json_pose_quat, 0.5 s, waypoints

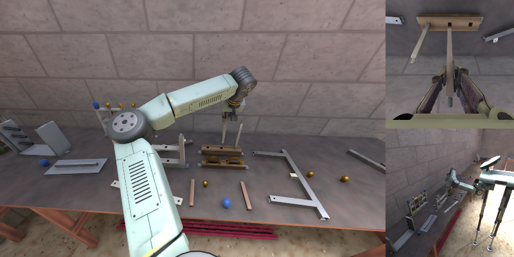R 814 -120 242, 54 1 -84, -1 100 0, 11. Base. Head 4 35. Camera 244 6 558, 82 6 -57, 7 -100 0
{"arm": {"position": [0.814, -0.120, 0.242], "rotation": [0.279, -0.005, 0.960, 0.002], "gripper": 0.011}, "base": [0.000, 0.000, 0.000], "head": [0.072, 0.602]}

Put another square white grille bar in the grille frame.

{"arm": {"position": [0.814, -0.120, 0.267], "rotation": [0.278, -0.005, 0.961, 0.001], "gripper": 0.000}}
